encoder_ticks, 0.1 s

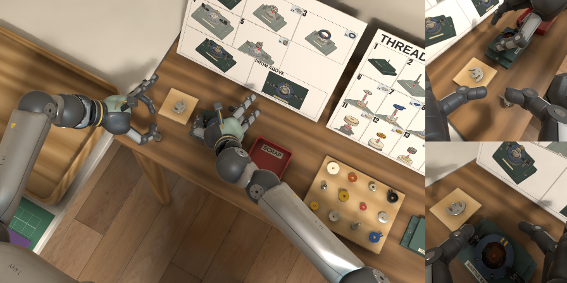R joints 46 -14 -73 62 -7 -50 138, 600 317 58, 62 45 -64, 64 -76 9, 64, tips 0 -42 145, 23 101 131, 0 39 147, -23 101 131. L joints 0 68 -1 85 -62 22 111, 521 443 85, 46 -62 -63, -86 -50 -12, 22, tips 0 20 129, 23 -98 133, 0 -19 130, -23 -98 133. Torso joints 745. Camera 158 120 1271, 29 14 -95, 40 -91 -1
2567,1885,1217,2750,1967,1480,3620,64,0,-42,145,23,101,131,0,39,147,-23,101,131,2045,2817,2041,3009,1343,2301,3308,22,0,20,129,23,-98,133,0,-19,130,-23,-98,133,745

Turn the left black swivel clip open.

2569,1886,1224,2761,1961,1470,3619,64,0,-42,145,23,103,129,0,40,147,-23,103,129,2236,2824,1874,2899,1265,2362,3235,17,0,19,129,23,-103,129,0,-16,130,-23,-102,129,746
